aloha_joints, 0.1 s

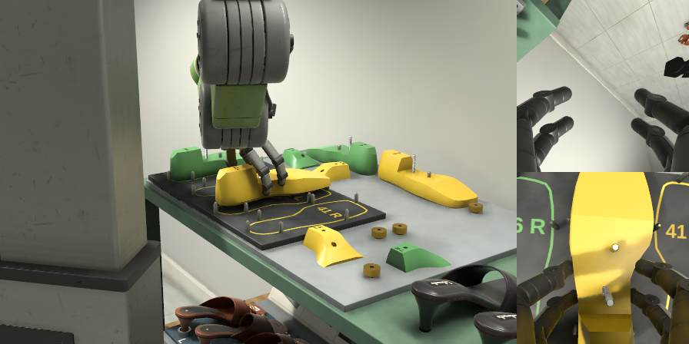R joints -20 -39 75 65 121 115 -71, 446 -157 66, 23 -29 -93, -65 -75 8, 60, tips 19 -36 146, 18 40 146, -18 34 146, -18 -34 146. L joints 8 -21 70 64 151 96 63, 595 270 153, 53 7 -85, -17 99 -2, 65, tips 18 41 147, 18 -41 146, -18 -41 146, -18 41 146. Torso joints 796. Base. Camera -793 -427 474, 93 21 -29, 22 -98 0
[0.141, -0.375, 1.230, 1.112, 2.634, 1.682, 1.092, 0.52, 0.018, 0.041, 0.147, 0.018, -0.041, 0.146, -0.018, -0.041, 0.146, -0.018, 0.041, 0.146, -0.355, -0.686, 1.312, 1.141, 2.111, 2.013, -1.233, 0.47, 0.019, -0.036, 0.146, 0.018, 0.040, 0.146, -0.018, 0.034, 0.146, -0.018, -0.034, 0.146, 0.796, 0.000, 0.000, 0.000]

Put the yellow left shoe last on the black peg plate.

[0.142, -0.376, 1.230, 1.113, 2.634, 1.682, 1.091, 0.52, 0.018, 0.041, 0.147, 0.018, -0.041, 0.146, -0.018, -0.041, 0.146, -0.018, 0.041, 0.146, -0.357, -0.676, 1.285, 1.140, 2.123, 1.986, -1.211, 0.36, 0.018, 0.002, 0.132, 0.018, -0.014, 0.123, -0.018, -0.017, 0.120, -0.018, 0.017, 0.121, 0.796, 0.000, 0.000, 0.000]
